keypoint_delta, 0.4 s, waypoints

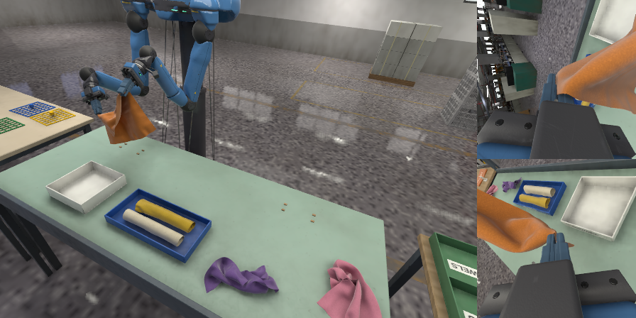R -641 520 1042, 41 57 -71, -90 39 -21, 3. L -459 374 952, -30 52 -80, 23 85 47, 6. Base. Camera 824, 5 58 81, 100 -8 0

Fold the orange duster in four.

R494546490537488522533489507 L474482511534500492532512497 B500500500
